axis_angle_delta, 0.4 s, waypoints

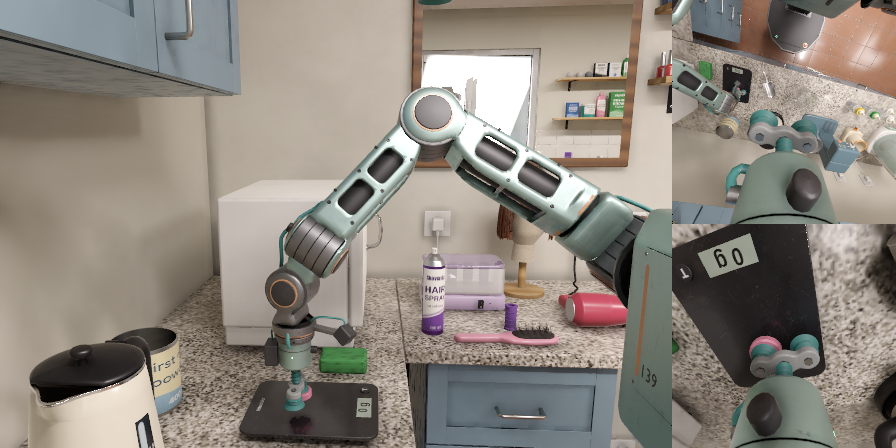R 572 -248 51, 0 -3 -100, 1 100 -3, 0. L 388 -18 602, 0 0 -100, 0 100 0, 40. Camera 446 501 474, 8 -98 -18, -100 -8 -1

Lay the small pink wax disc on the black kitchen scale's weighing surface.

right position: 0.0 0.0 -0.4; rotation: 0.96 -0.27 -0.04 1.4
left position: -0.1 -0.1 0.0
